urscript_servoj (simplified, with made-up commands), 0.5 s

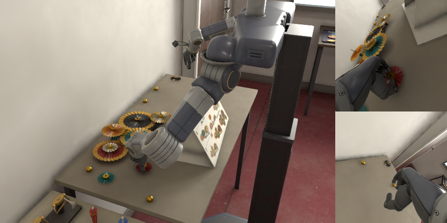R joints 81 91 -111 101 47 -66 94, 441 -478 1002, 0 1 -100, 54 -84 0, 19, tips 17 23 106, 17 71 108, 6 44 74, -10 40 66, -22 39 60. L joints 68 60 -127 87 88 -25 -49, 391 176 800, 0 1 -100, -45 89 1, 9, tips 18 -30 106, 18 -64 107, 6 -44 70, -10 -40 62, -21 -40 56. Torso joints 685. Base. Camera -151 1166 1735, 34 -79 -50, -92 -40 0
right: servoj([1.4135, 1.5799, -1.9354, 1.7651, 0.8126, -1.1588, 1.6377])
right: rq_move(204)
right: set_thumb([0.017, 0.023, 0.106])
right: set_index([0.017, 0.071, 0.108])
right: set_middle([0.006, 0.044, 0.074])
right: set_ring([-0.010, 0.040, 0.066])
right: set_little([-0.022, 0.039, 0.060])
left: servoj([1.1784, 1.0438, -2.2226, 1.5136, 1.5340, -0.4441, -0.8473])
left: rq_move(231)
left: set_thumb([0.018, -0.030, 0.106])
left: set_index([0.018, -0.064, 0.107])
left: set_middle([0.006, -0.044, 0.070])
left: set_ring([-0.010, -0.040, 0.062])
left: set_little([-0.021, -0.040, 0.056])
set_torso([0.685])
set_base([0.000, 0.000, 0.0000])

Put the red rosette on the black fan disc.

right: rq_move(203)
right: set_index([0.016, 0.071, 0.108])
right: set_ring([-0.010, 0.041, 0.065])
right: set_little([-0.021, 0.039, 0.059])
left: servoj([1.1837, 1.0765, -2.2160, 1.5585, 1.5136, -0.4550, -0.7992])
left: rq_move(255)
left: set_thumb([0.018, -0.034, 0.104])
left: set_index([0.019, -0.057, 0.105])
left: set_middle([0.006, -0.044, 0.065])
left: set_ring([-0.010, -0.041, 0.057])
left: set_little([-0.021, -0.041, 0.052])
set_base([0.000, 0.000, 0.0003])
